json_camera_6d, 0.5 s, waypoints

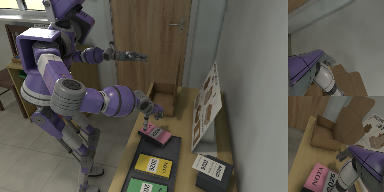R 44 126 1009, 1 81 58, 68 -43 59, 96, tips 15 -11 123, 24 105 125, 6 106 125, -10 40 66. L -31 -248 1295, 67 31 -67, -73 15 -66, 96, tips 15 12 123, 21 -106 124, 4 -106 125, -13 -107 122. Base. Camera 774, 0 -82 -57
{"right": {"position": [0.044, 0.126, 1.009], "rotation": [-0.736, -0.385, 0.557, 0.677, -0.434, 0.594], "gripper": 0.096, "thumb": [0.015, -0.011, 0.123], "index": [0.024, 0.105, 0.125], "middle": [0.006, 0.106, 0.125], "ring": [-0.010, 0.040, 0.066]}, "left": {"position": [-0.031, -0.248, 1.295], "rotation": [0.106, -0.938, -0.330, -0.735, 0.149, -0.662], "gripper": 0.096, "thumb": [0.015, 0.012, 0.123], "index": [0.021, -0.106, 0.124], "middle": [0.004, -0.106, 0.125], "ring": [-0.013, -0.107, 0.122]}, "base": [0.000, 0.000, 0.000]}

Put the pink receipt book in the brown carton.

{"right": {"position": [0.056, 0.178, 1.028], "rotation": [-0.794, -0.347, 0.500, 0.608, -0.471, 0.639], "gripper": 0.096, "thumb": [0.015, -0.012, 0.124], "index": [0.024, 0.106, 0.124], "middle": [0.006, 0.106, 0.125], "ring": [-0.010, 0.040, 0.066]}, "left": {"position": [-0.031, -0.248, 1.295], "rotation": [0.106, -0.938, -0.330, -0.735, 0.149, -0.662], "gripper": 0.096, "thumb": [0.015, 0.012, 0.123], "index": [0.021, -0.106, 0.124], "middle": [0.004, -0.106, 0.125], "ring": [-0.013, -0.107, 0.122]}, "base": [0.000, 0.000, 0.000]}
